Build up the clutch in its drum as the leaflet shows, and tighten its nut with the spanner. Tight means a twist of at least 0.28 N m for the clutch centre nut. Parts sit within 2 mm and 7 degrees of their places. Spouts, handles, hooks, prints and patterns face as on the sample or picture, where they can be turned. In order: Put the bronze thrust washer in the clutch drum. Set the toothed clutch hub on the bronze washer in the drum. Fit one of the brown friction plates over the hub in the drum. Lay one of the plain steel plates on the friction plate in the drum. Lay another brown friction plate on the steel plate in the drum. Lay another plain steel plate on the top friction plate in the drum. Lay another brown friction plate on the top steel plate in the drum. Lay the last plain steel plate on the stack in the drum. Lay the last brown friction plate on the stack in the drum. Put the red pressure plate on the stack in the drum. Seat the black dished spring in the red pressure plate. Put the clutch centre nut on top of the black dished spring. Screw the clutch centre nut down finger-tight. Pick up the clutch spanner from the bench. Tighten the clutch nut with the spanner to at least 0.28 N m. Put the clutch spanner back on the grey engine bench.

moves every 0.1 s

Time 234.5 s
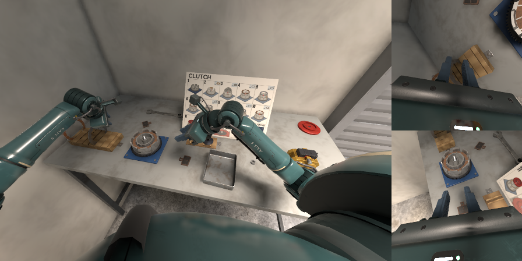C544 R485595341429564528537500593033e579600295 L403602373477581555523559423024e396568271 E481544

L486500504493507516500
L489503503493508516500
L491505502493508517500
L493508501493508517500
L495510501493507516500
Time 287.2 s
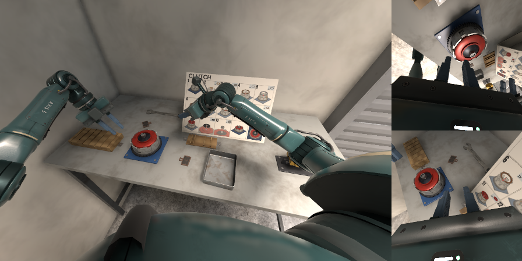C544 R486593370434564540552500586030e583583311 L424599353543590498570468564026e405561280 E481544

L512497504485470508500
L511497503486470509500
L511496504487469509500
L511496504488469509500e513498508
L510496504489469508500e513499507
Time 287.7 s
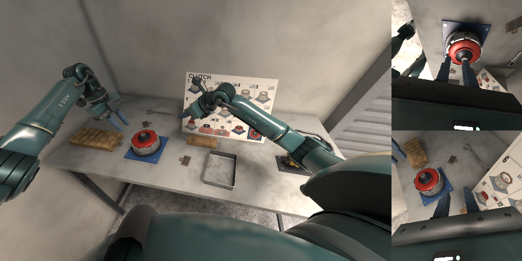C544 R486593370434564540552500586030e583583311 L430597355530595496528495596026e411560284 E481544

L511496504491470508500e512499506
L510495504492470508500e511498506
L510495503493471508500
L509495503494471508500
L508494503495472508500
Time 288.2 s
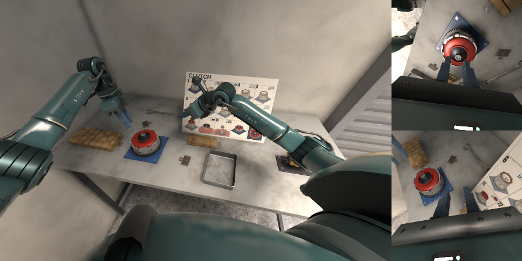C544 R486593370434564540552500586030e583583311 L435594357518598496475509597026e417559287 E481544

L508494503496473507500
L508495503497474506500
L508495503498476506500
L507495503499478506500
L506495503499479505500
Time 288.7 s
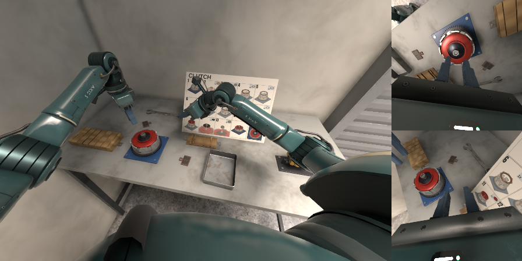C544 R486593370434564540552500586030e583583311 L439591359509600498436507576026e421557289 E481544

L506495502499480505500
L506496502500482504500
L505496502501484504500
L504497501500486503500
L504497501500488502500
